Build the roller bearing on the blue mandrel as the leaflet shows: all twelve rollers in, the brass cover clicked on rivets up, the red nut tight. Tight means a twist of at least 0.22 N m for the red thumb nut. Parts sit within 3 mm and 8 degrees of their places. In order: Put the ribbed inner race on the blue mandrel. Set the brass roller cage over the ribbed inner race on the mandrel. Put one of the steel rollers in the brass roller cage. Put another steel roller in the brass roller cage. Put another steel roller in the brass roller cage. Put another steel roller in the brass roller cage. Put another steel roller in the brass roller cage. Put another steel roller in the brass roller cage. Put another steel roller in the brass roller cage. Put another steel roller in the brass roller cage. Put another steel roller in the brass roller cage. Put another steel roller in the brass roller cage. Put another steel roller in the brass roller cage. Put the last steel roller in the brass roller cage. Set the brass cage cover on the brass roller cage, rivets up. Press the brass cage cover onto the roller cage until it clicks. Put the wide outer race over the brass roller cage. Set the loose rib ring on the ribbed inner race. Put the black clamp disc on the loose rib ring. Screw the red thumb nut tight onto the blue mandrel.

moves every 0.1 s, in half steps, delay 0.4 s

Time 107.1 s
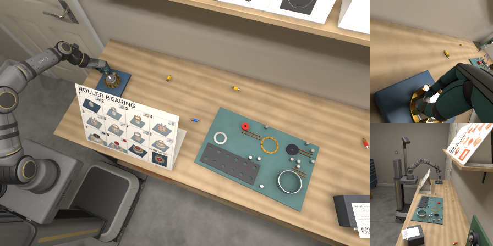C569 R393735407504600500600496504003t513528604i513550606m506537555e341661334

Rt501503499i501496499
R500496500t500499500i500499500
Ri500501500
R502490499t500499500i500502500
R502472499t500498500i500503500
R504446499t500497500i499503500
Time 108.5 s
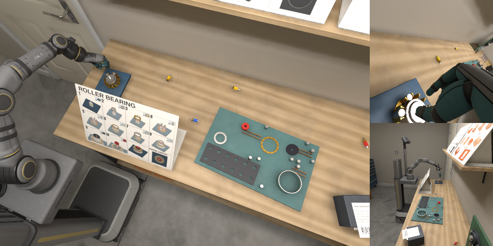C569 R398718404503600500600497504014t513521605i512558606m506537558e344655327

R653478408m499500501
R641480415
R616484429501500502500m500500501
R588488445
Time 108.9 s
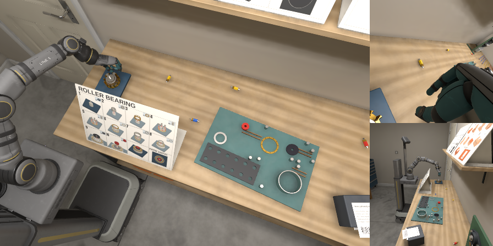C569 R419712391502600500600498505014t513521605i512558606m506537560e351651321

R555494466
R530496482m500499501
hold
hold
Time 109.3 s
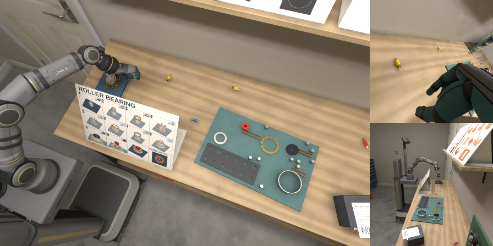C569 R440709378500600500600500506014t513521605i512558606m505537561e360652319

hold
hold
B500498500
B500492500
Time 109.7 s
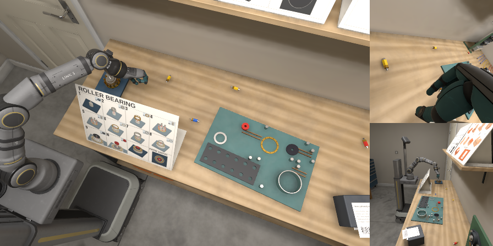C569 R445708375500600500600500506014t513521605i512558606m505536562e361652318

B500483500
B499473500
B499464500
B499456500
B499448500
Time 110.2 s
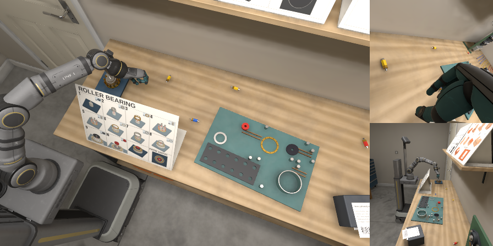C569 R446708375500600500600500506014t513521605i512558606m505536562e364652317

B499441500
B499435500
B499431501
B499427501
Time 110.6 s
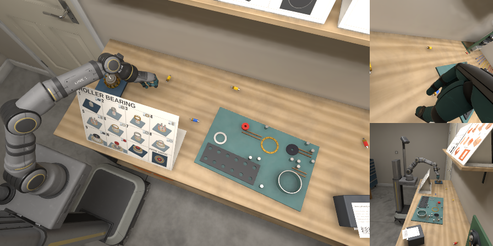C569 R460708369500600500600500506014t513521605i512558606m505536562e379652310

B499425500
B499423500
B499423500
B499425500
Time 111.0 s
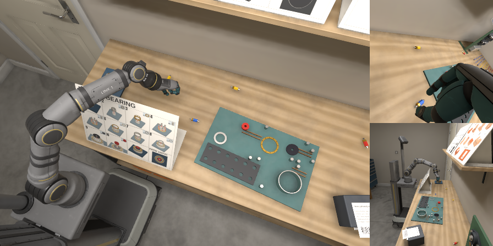C569 R484708359500600500600500506014t513521605i512558606m505536562e404652300

B498428500
B498431500
B499436500
B499442500
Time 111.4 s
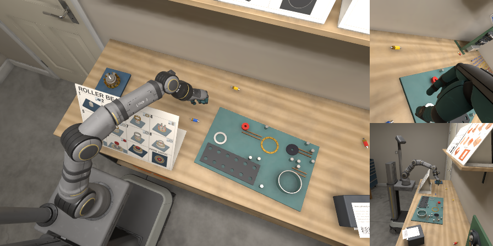C569 R513708347500600500600500506014t513521605i512558606m505536562e432652289

B499449500
B499457500
B500466500
B500475501
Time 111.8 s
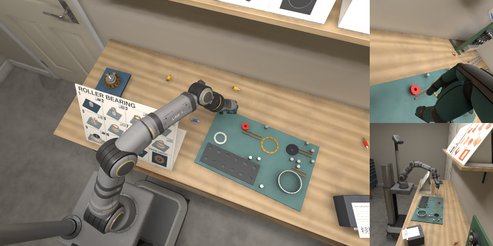C569 R538708337500600500600500506014t513521605i512558606m505536562e456652279

B500484500
hold
hold
hold
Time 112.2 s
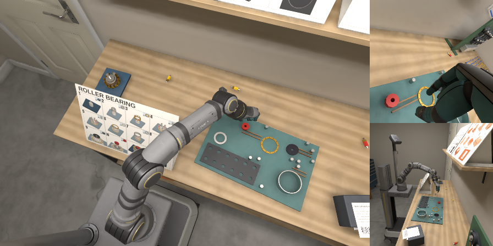C569 R553708331500600500600500506014t513521605i512558606m505536562e470652273

hold
hold
R517506486
R535514473
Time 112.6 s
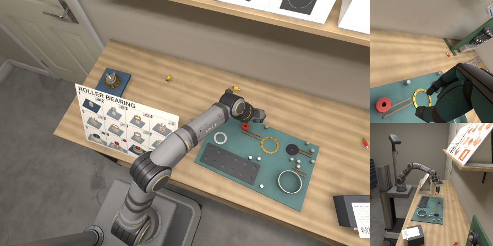C569 R555708330500600500600500506014t513521605i512558606m505536562e471652273

R563526451
R584536433
R605544417
R618550407
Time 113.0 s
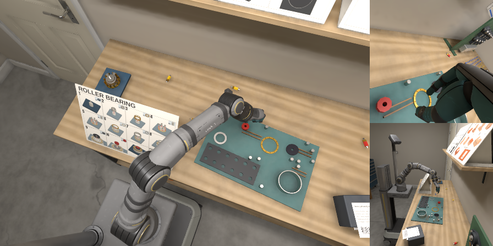C569 R556708329500600500600500506014t513521605i512558606m505536562e472652272

R625552400
R627554396
R628554395
R627554396
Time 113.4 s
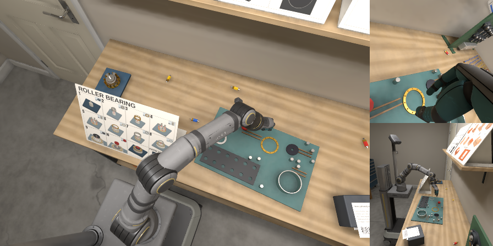C569 R568714320500600500600500506014t513521605i512558606m505536562e479655271

R619552403
R607548413
R585544430
R562538449
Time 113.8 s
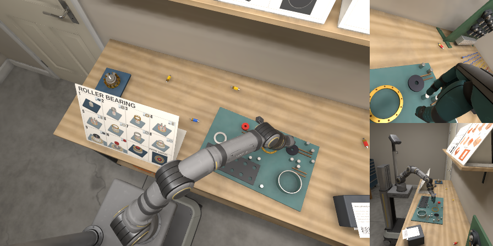C569 R586722304499600500600501506014t513521605i512558606m505536562e492664266

R536528469
hold
hold
hold
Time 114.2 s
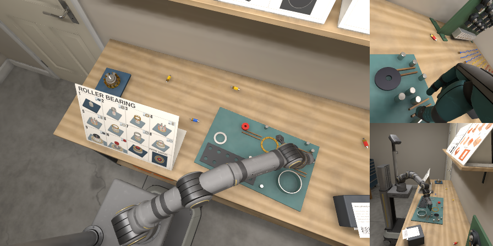C569 R602729291499600500600501506014t513521605i512558606m505536562e503676261

hold
hold
R502516511
R505534522
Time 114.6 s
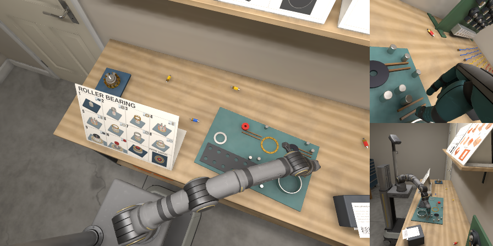C569 R605732288500600500600500506014t513521605i512558606m505536562e505679260

R505552524
R504558523
R502544514
hold
hold
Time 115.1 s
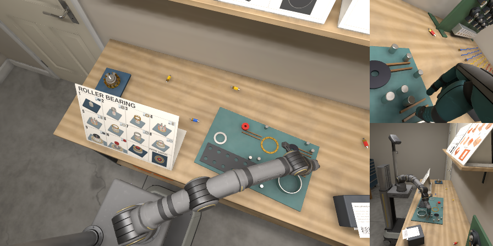C569 R606736290500600500600500506014t513521605i512558606m505536562e506682261

hold
hold
hold
Rt500505500i501493500
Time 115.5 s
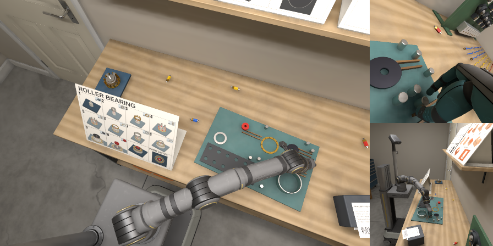C569 R606741292500600500600500506014t513521605i512558606m505536562e506686262

hold
Rt500505500i501493500
Rt500505500i501493500
Rt500505500i500493500
Rt500501500i500497499
Rt501505498i501493497m500500499
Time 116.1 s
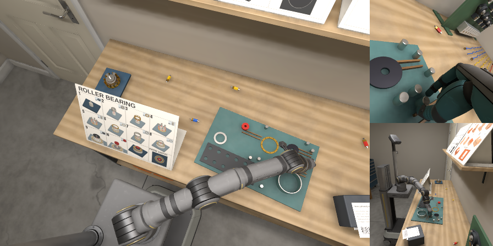C569 R606741292500600500600500506007t513525605i513552606m505536562e506686262

Rt501508497i502492496m500500497
Rt501510497i502492497
Ri501492498m500500497
Rm500500497
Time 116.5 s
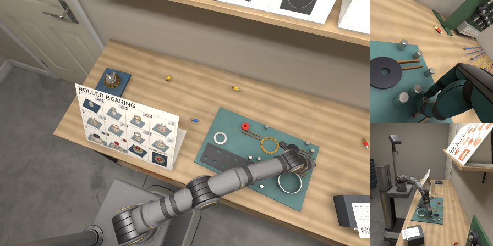C569 R606741292500600500600500506005t513526605i513549606m505536562e506686262

hold
hold
R500476500i501491497m500500497
R498448501
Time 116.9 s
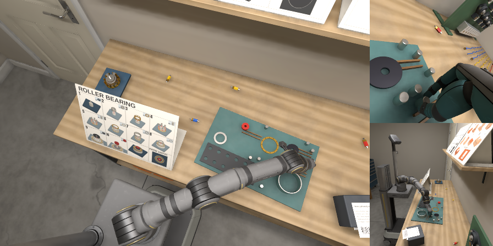C569 R606741292500600500600500506003t513527604i514549606m505536559e506686262

R498408501
R491378505
R466364522
R433370542
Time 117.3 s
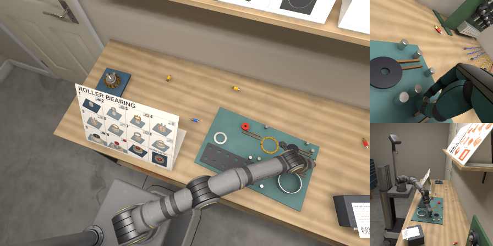C569 R606740292500600500600500506003t513527604i513549606m505536556e506685262

R393400566
R365434579
R347460589498500501500
R341474592
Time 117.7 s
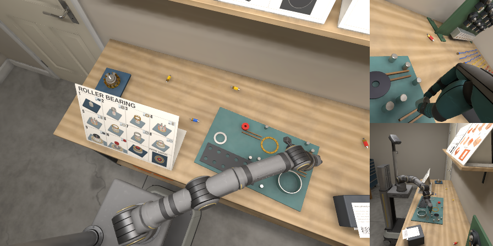C569 R605723293500600501600500506003t513527605i513549606m506536555e504678262

R341480595
R340482596
R340482596
R340482596
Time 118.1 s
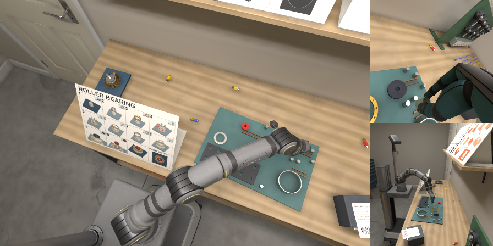C569 R586713305500600500600500506003t513527605i513549606m506536555e487659267

R341482597
R343482596
R351482591
R363484583
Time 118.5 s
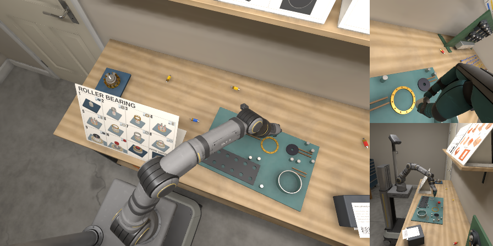C569 R562710320500600500600500506003t513527605i513549606m506536555e472651270

R389486567
R415490552
R447492533
hold
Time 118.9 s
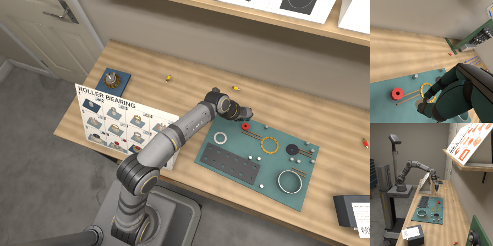C569 R539707334500600500600500506003t513527605i513549606m506536555e462648271

hold
hold
hold
hold
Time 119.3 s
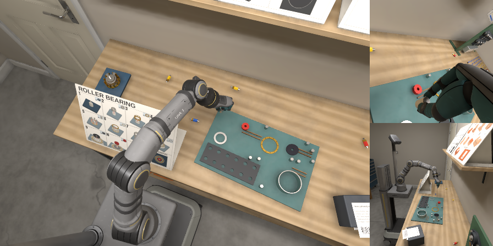C569 R526706342500600500600500506003t513527605i513549606m506536555e458648273

hold
B500504500
B500511500
B501521500
B501530500
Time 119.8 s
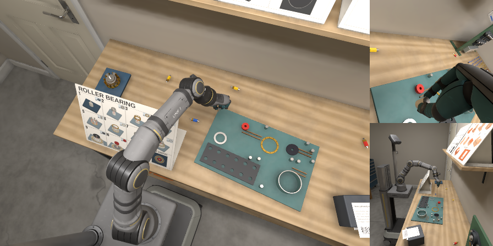C569 R525705343500600500600500506003t513527605i513549606m506536555e458648273

B501539500
B501546500
B501553500
B502559500
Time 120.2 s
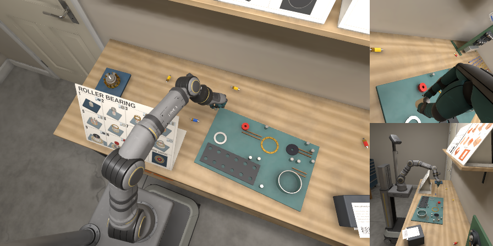C569 R519705346500600500600500506003t513527605i513549606m506536555e452648275

B502565500
B502570500
B502574500
B502576500
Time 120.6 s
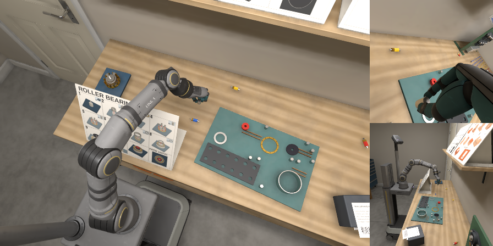C569 R500705353500600500600500506003t513527605i513549606m506536555e433648283

B502577500
B502577501
B502576501
B502574500
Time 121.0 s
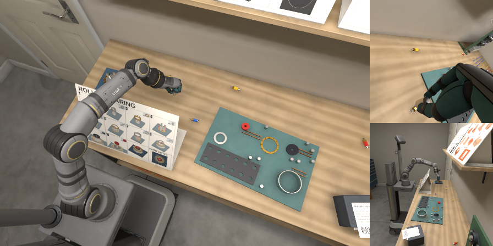C569 R474705365500600500600500506003t513527605i513549606m506536555e406648295

B502571500
Rt500508498m500501499 B501568500
B501563500
B501556500
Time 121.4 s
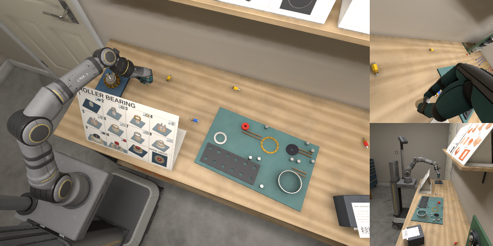C569 R445705377500600500600500506003t513527605i513549606m506536555e378648306

B502549500
B501541500
B501534500
B500525500
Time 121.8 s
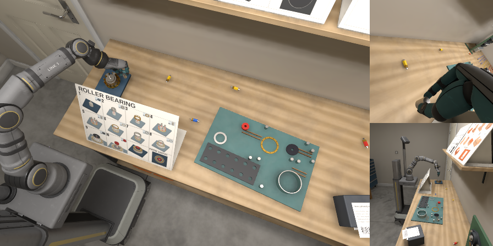C569 R421705387500600500600500506004t512527605i513548606m506537554e355648316

B501516500
hold
hold
hold
